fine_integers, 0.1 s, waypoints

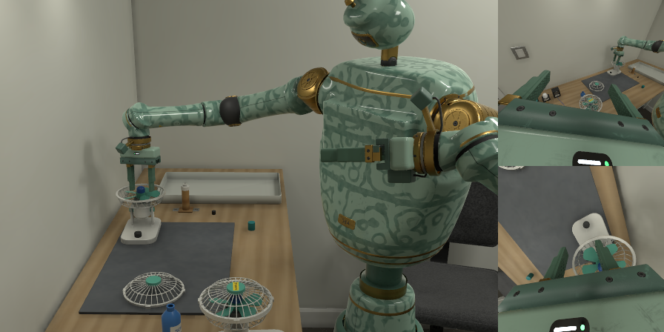R 446 -577 983, 5 9 -99, 70 -71 -3, 52. L 435 286 1307, 46 -87 -17, -88 -41 -24, 110. Camera 1042 944 1579, -51 -80 -31, -84 54 0
44598,-57714,98323,-28457,-11583,-1190,5155,43476,28611,130656,16269,-12812,15875,11000

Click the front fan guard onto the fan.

47495,-47682,96323,-26856,-12749,-2896,5155,43448,28637,130649,16422,-12704,15979,11000
